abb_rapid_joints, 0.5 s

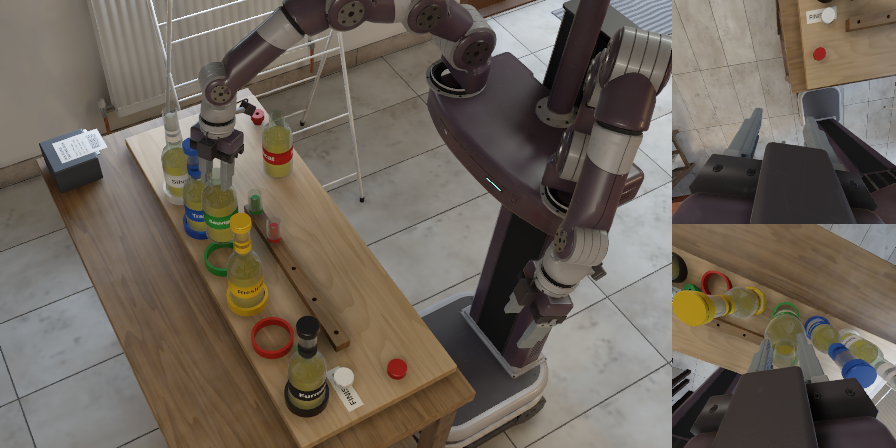R joints 9 47 16 62 9 47 -48, 602 -248 291, 14 10 -98, 54 -84 -1, 37. L joints 41 -3 33 120 24 27 -83, 305 346 336, 19 -8 -98, -35 -94 1, 60. Torso joints 869. Base. Camera 986 795 1478, -35 -53 -77, -86 51 4
T_ROB_R: MoveAbsJ [9.1,46.9,16.2,62.4,9.5,47.5,-47.6], vmax, fine, tool0;
T_ROB_R: g_MoveTo 36.6;
T_ROB_L: MoveAbsJ [41.0,-3.4,32.8,120.4,24.0,26.8,-82.6], vmax, fine, tool0;
T_ROB_L: g_MoveTo 60.0;
Set_torso [868.8];
Set_base [0.0,0.0,0.0];

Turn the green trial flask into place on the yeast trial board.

T_ROB_R: MoveAbsJ [9.1,55.0,16.3,56.9,11.6,46.5,-60.7], vmax, fine, tool0;
T_ROB_R: g_MoveTo 26.2;
T_ROB_L: MoveAbsJ [41.2,-3.5,32.9,120.5,24.1,26.8,-82.9], vmax, fine, tool0;
